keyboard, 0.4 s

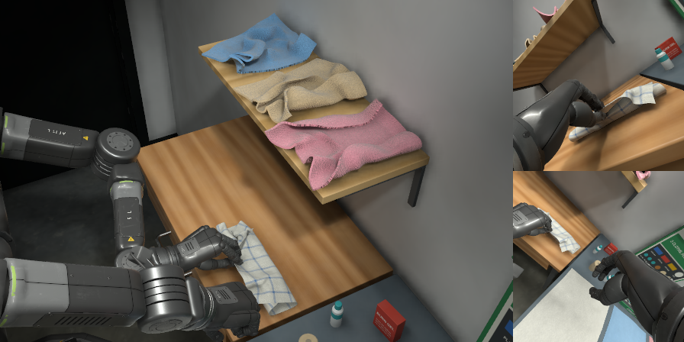R -50 803 496, 0 100 0, 80 0 60, 20, tips 15 29 124, 24 64 125, 6 65 125, -10 40 66, -21 39 60. L -50 947 752, 63 71 31, -63 70 -32, 0, tips 15 -39 126, 23 -48 125, 8 -48 126, -10 -43 56, -22 -42 51. Base. Camera 1771, 0 68 73, 100 1 0

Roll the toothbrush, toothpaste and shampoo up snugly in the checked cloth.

L> f2 s1
